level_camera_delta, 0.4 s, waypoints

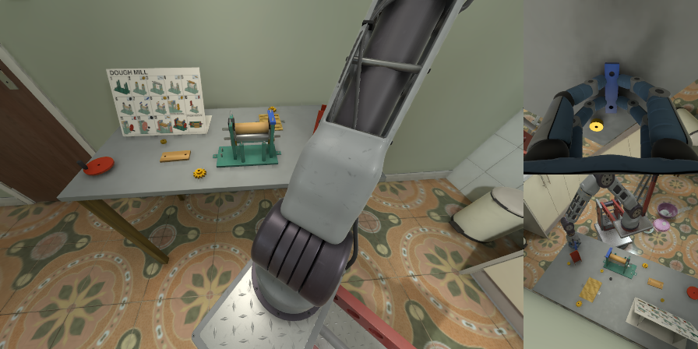R 364 465 565, 0 100 0, 69 0 72, 13, tips 18 -13 146, 18 16 146, -18 15 146, -18 -14 146. Base. Head -51 47. Camera 480, 0 73 68, 100 0 0

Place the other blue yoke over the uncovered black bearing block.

R499487500500501500487t500532479i500456469m500457469r500543469 B500500500 E501500
